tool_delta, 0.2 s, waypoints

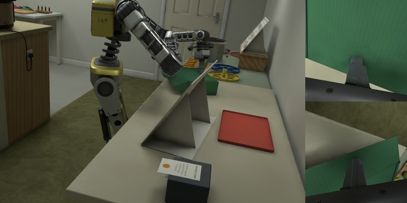R 143 457 1670, 13 88 45, -34 -39 86, 0. L 330 447 1737, 7 96 -27, -25 28 93, 0. Base. Camera 542, 4 36 93, 100 -10 0

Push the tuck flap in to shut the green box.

R497488526500500500501 L500501503500500500501
